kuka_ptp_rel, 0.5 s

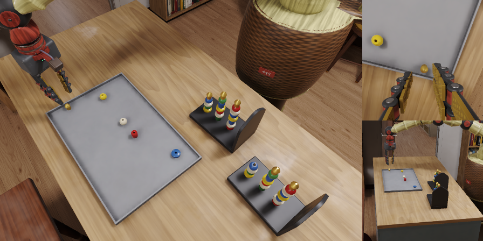R joints 34 63 12 38 -3 66 57, 716 -478 96, -1 -4 -100, 100 0 -1, 34. Torso joints 293. Base. Camera 920 93 668, -46 -31 -83, -55 84 0

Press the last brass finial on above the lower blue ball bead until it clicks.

PTP_REL {A1 0.33, A2 2.13, A3 -0.62, A4 -1.66, A5 0.01, A6 0.13, A7 -0.34}
